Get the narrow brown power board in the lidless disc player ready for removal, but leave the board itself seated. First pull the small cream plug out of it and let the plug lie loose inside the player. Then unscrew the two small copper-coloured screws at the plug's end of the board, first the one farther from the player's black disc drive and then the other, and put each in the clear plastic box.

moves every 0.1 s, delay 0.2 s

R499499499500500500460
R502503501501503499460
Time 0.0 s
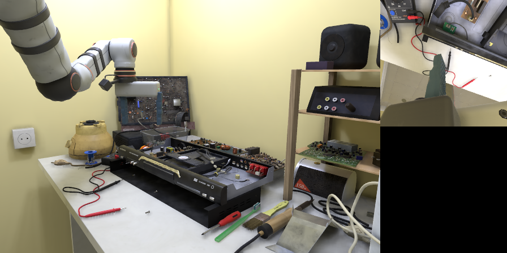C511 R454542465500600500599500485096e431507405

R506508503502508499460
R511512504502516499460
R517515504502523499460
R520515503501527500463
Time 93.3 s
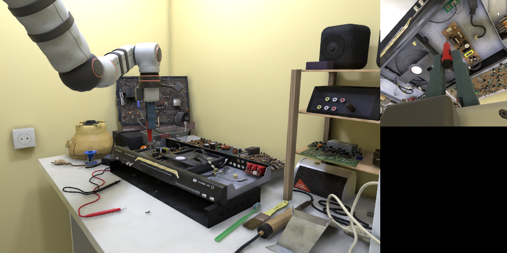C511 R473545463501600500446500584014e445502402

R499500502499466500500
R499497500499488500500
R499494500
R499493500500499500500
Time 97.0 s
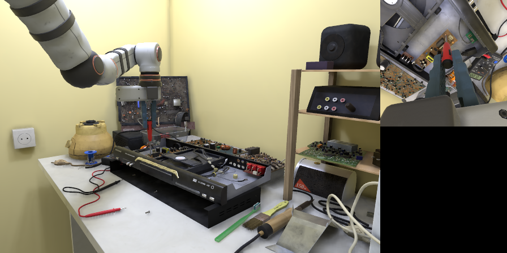C511 R473545465500600500401500487014e445500404

R497502502500453500500
R496502502499444500500
R495502501499442500500
R495502500500441500500
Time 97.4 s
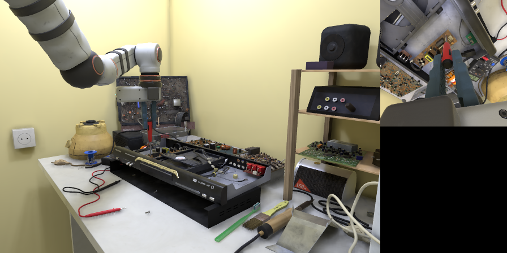C511 R473545465500600500415500447014e444500405

R495502500500442499500
R495502499500442499500
R495502499499442499500
R495502498499441499500
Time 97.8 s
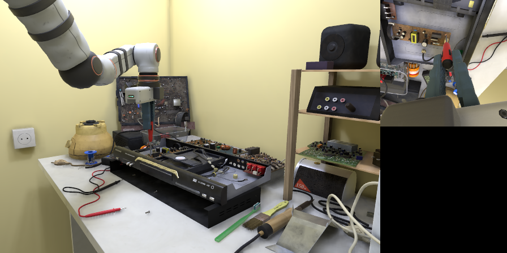C511 R471545465500600500486500401014e443501404

R496502497500441500500
R497502496500442500500
R497502496500442500500
R498502496500441500500
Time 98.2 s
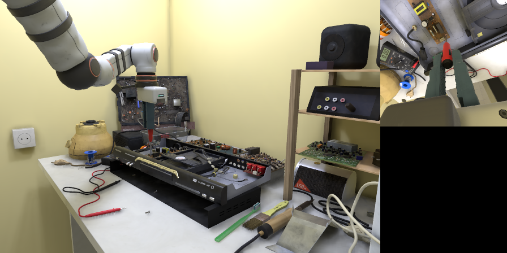C511 R470545464500600500568500426014e443502404

R499502496500441500500
R500502496501442500500
R500502496501442500500
R501502497500442500500
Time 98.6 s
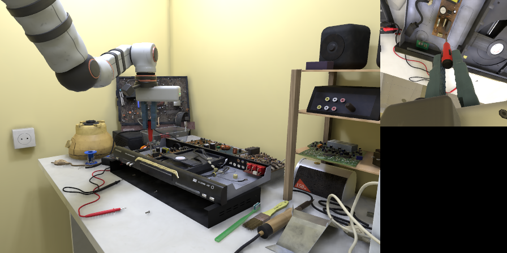C511 R470545463500600499600500505014e443502402

R502502498500441500500
R502502498500441501500
R502502499500442501500
R502502500500442501500
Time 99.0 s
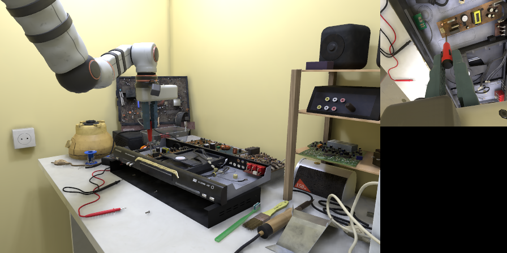C511 R471545462501600500560500580014e444503401

R502502501499442501500
R502502502499442501500
R501502502500441501500
R501502502500441501500
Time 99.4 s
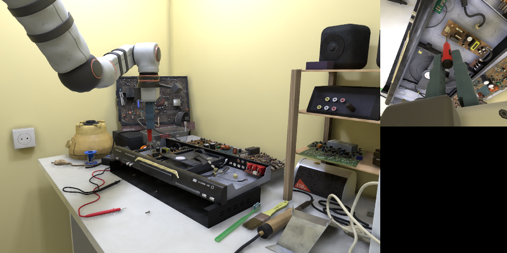C511 R473545462501600500477500597014e445502402

R500502503499445500500
R499500502499466500500
R499497500499488500500
R499494499
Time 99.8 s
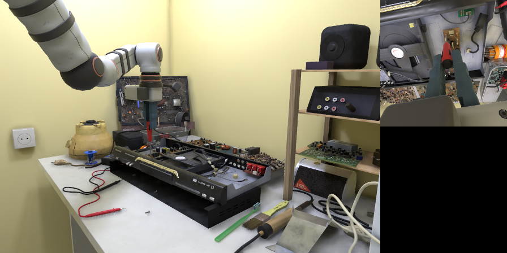C511 R474545464501600500414500551014e445501403

R499492499
hold
R498498500
hold
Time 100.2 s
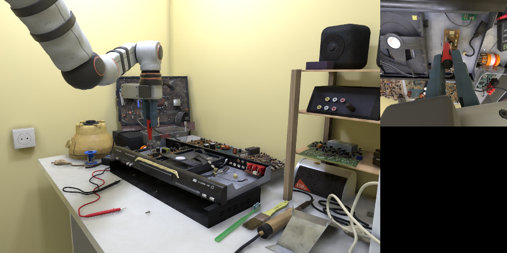C511 R474543464500600500412501547014e445501403

hold
R499499497501524500500
R498499496501548500500
R497500496500556500500
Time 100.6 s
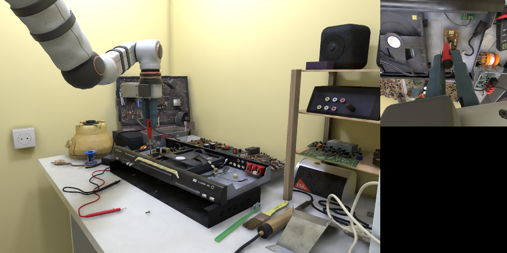C511 R474543464500600500414500551014e445501403

R497500496500557500500
R496500497501557500500
R495500497501557499500
R495499498500557499500
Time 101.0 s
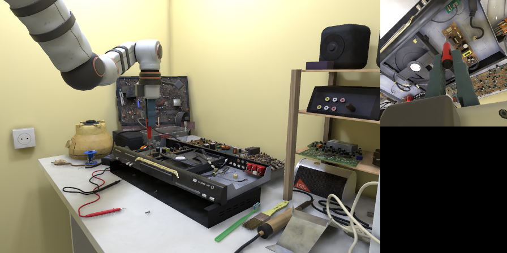C511 R473543462499600500483500598014e446502402

R495499499500557500500
R495500501500557500500
R495500501500557500500
R496500502500558500500
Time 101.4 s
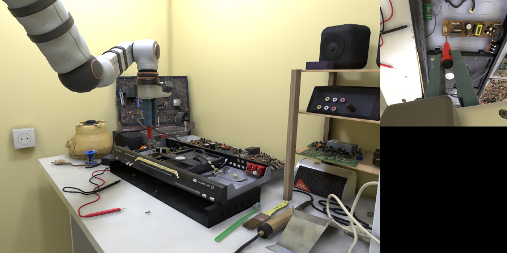C511 R471543462499600500564500576014e444503401

R497500502500557500500
R497500503499557500500
R497500503499557500500
R499499504500557500500
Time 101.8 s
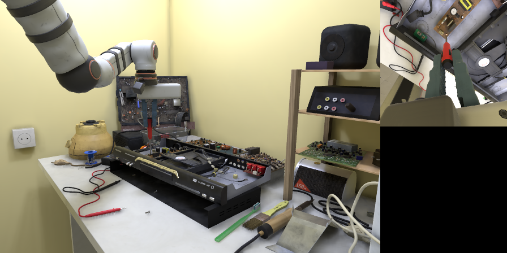C511 R470544463500600501600500499014e443502402

R500499503500557500500
R500500503500557500500
R501500503500557500500
R502499502500557501500
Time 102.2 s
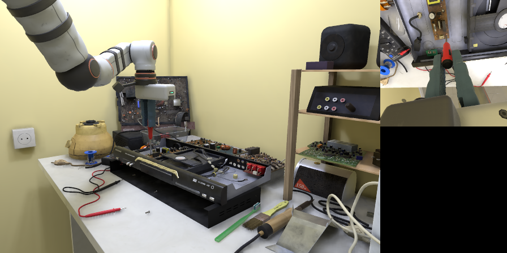C511 R470544465500600500563500422014e442501404

R503499501501557501500
R503500500501557500500
R503501500500557500500
R503501499500557501500
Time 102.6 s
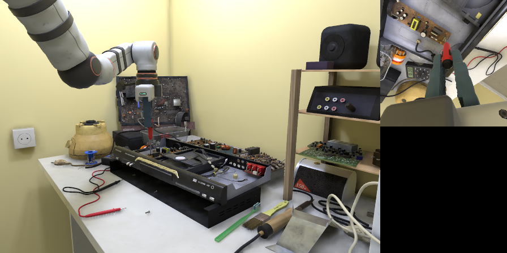C511 R471544466501600500481500402014e443500405

R503500498501557501500
R502500497501557500500
R502501497501553500500
R501503498501533500500
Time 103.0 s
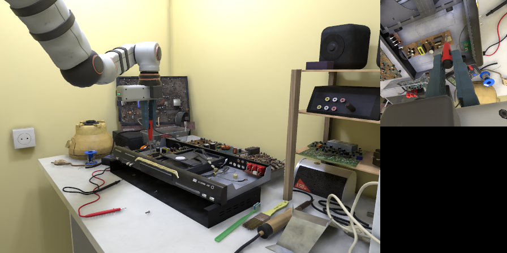C511 R473545466500600500412500452014e444500405

R499503499500507500500
R497502500500478500500
R496502501500454500500
R496502502499443500500
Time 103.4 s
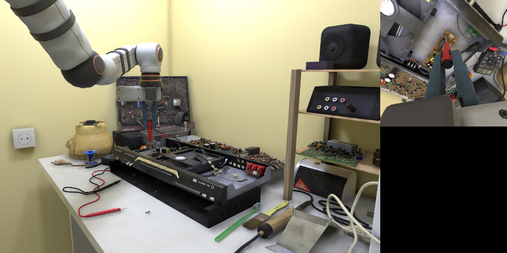C511 R473545465500600500401500484014e445500405

R495502501499442500500
R495502500499442499500
R495502500500442499500
R495502499500442499500
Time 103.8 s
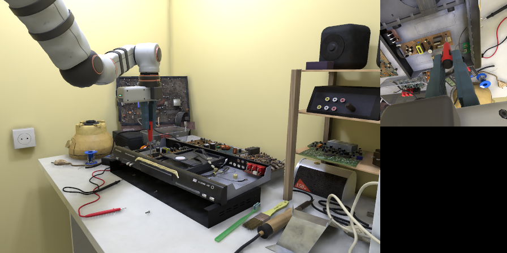C511 R472545466500600500446500416014e444500405

R496502498500442499500
R496502498500441499500
R497502498500441499500
R497502497500442499500
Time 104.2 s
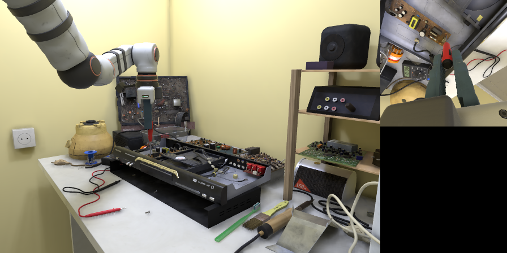C511 R470545465499600500530500404014e443501404

R498502496500442499500
R499502496501441500500
R500502496501441500500
R500502497501442499500
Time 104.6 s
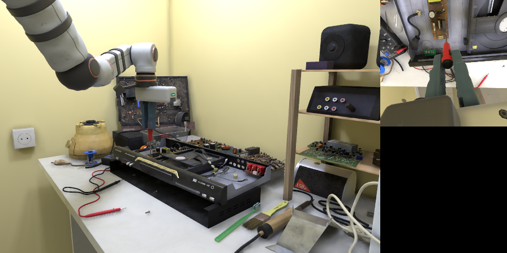C511 R470545464500600499592500462014e443502403

R500502497501442499500
R501502498501441500500
R502502499500441501500
R503502500500442501500
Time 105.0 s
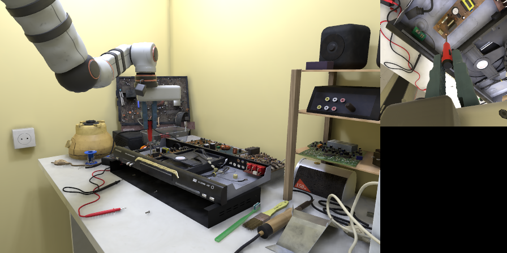C511 R471545462500600500588500547014e443503402

R502502500501442501500
R502502501501442501500
R502502502500441501500
R502502502500441501500
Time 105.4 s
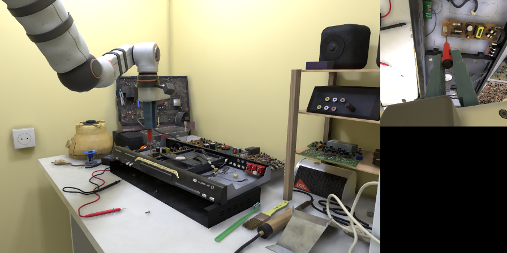C511 R472545462500600500521500598014e445502402

R501502503500441501500
R500502503500442501500
R500502504500446501500
R499500502500466501500
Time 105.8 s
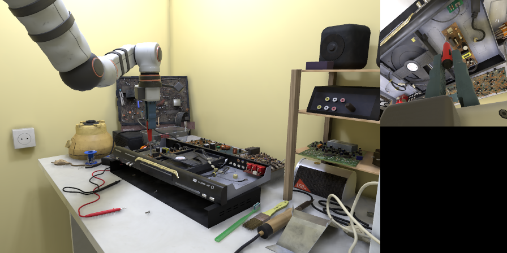C511 R474545463501600500438501578014e445501403

R499497501500487500500
R499494500500497500500
R498492500
hold
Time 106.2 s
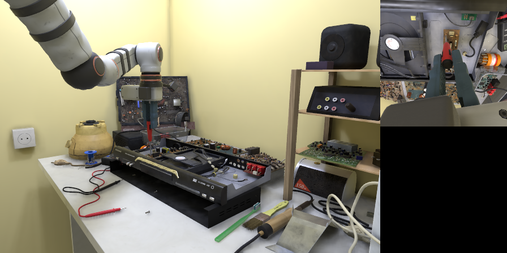C511 R474545464500600500412500547014e445501403

hold
hold
R499499498500524500500
R498499496500549500500
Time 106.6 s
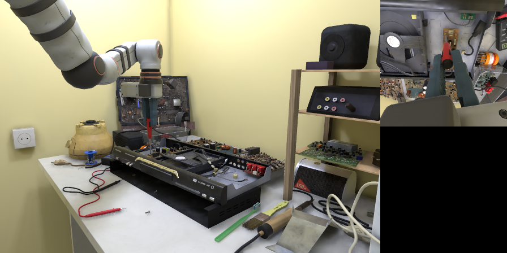C511 R474543464500600500411500547014e445501404

R497499495500556500500
R497500496501557500500
R496500497501557499500
R495500497500557499500
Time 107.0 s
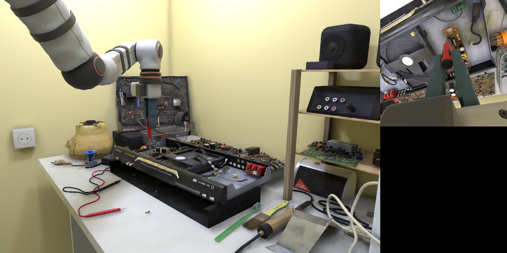C511 R473543463499600499461500592014e446501402

R495499498500557500500
R495499499500557500500
R496500500500557500500
R495500500500557500500
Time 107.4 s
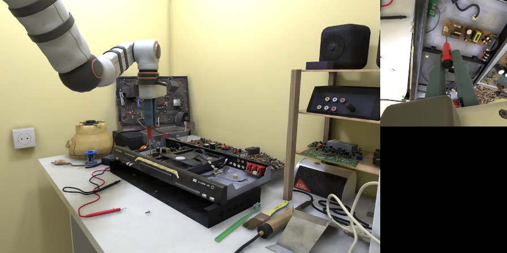C511 R472543462499600500547500589014e445502401

R496500501500557500500
R496500502499557500500
R497500503499557500500
R498500503500557500500
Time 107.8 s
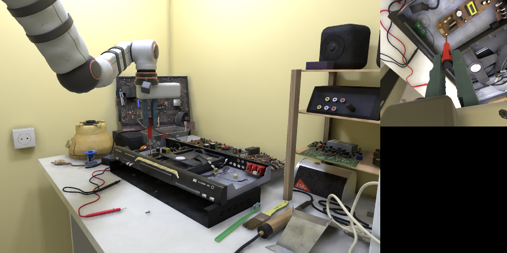C511 R470544463499600501598500521014e443502402

R499499503500557500500
R499499503500557500500
R500500503500557500500
R501500502500557501500
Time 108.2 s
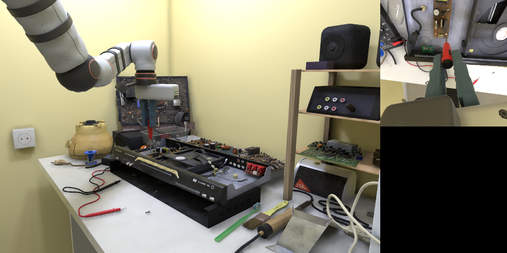C511 R470544464500600501578500438014e443502403

R502499502500557501500
R503499502500557500500
R503500501500557500500
R503501499500557501500
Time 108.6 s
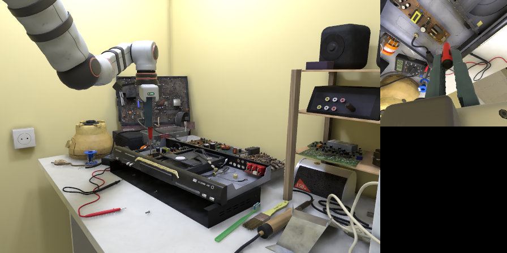C511 R471544465500600500502500400014e443501405

R503501498501557501500
R502500498501557500500
R502500497500557500500
R502501497500553500500
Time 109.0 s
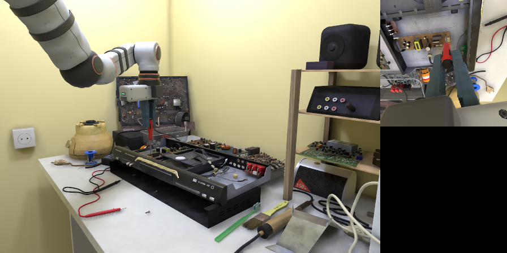C511 R473544465500600500425500434014e444500405

R501503498501533500500
R500504499501508500500
R498502500501477500500
R497502502500453499500
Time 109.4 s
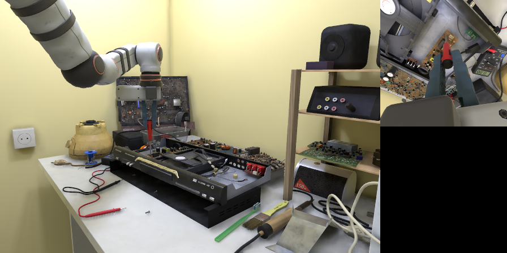C511 R473545465500600499401500490014e445500404

R496502502499444499500
R495502502499442500500
R495502501500441500500
R495502500500442500500
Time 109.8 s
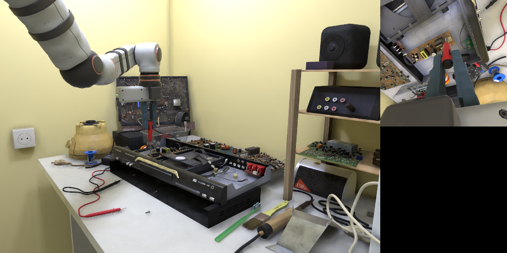C511 R472545465500600500428500430014e444500405

R495502499500442499500
R495502498500442499500
R495502497500441499500
R496502497499441499500
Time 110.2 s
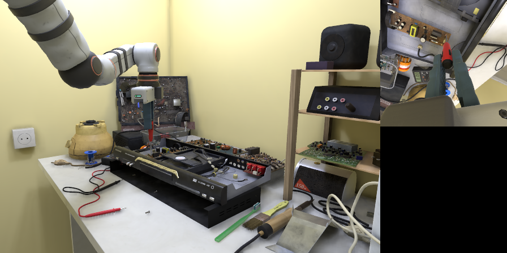C511 R471545465500600501508501400014e443501404

R496502496499442500500
R497502496500442500500
R498502495500441500500
R499502495500441500500
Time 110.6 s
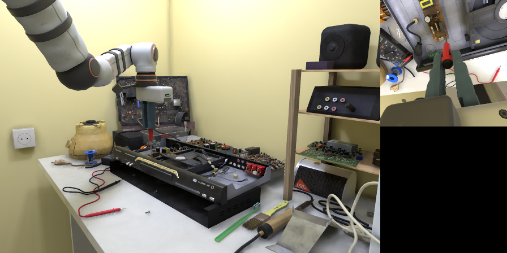C511 R470545464500600500582500442014e443502403

R500502496500442500500
R500502496500442500500
R501502497500442500500
R502502497500441500500
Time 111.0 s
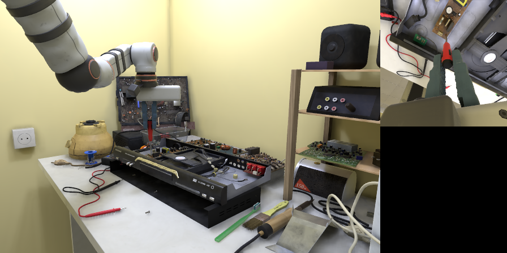C511 R471545463500600500596500526014e443503402

R502502498500441500500
R503502499500442501500
R503502500499442501500
R502502500500442500500
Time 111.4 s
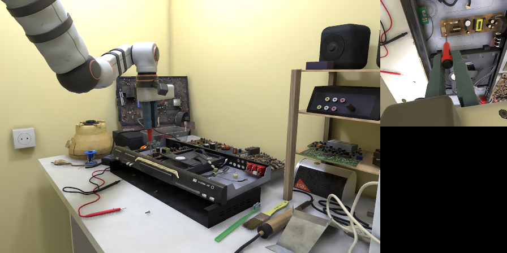C511 R472545462501600500541500591014e445503401

R502502501500441500500
R501502502499441500500
R501502503499442500500
R500502503499446501500
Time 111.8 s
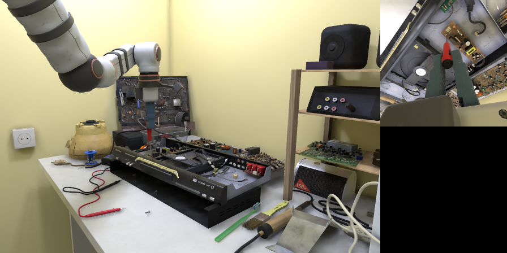C511 R473545462500600500456500590014e445502402

R500500501499466501500
R499497500499487500500
R499494500
R498492500
